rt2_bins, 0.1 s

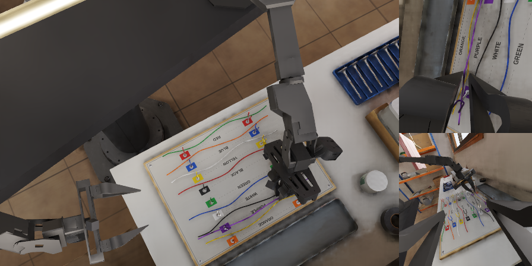R 444 -105 982, 39 89 -25, 91 -40 -2, 66. L 597 158 854, 31 -28 -91, -91 20 -37, 10. Camera 578 -54 1692, -24 18 -95, 63 78 -1

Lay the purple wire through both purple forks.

0 128 128 128 128 128 128 1 127 129 129 129 130 128 217
